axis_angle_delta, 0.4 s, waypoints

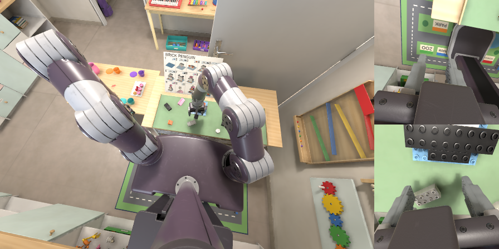R 405 13 80, 0 0 -100, 25 -97 0, 82. L 232 389 208, 0 0 -100, 0 -100 0, 36. Base. Camera -3 11 898, 36 6 -93, 16 -99 0

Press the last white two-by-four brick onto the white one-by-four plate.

right position: -5.6 1.9 -0.8; rotation: 0.00 0.01 1.00 17.7
left position: 0.0 0.0 0.0
base: 0.0 0.0 0.0
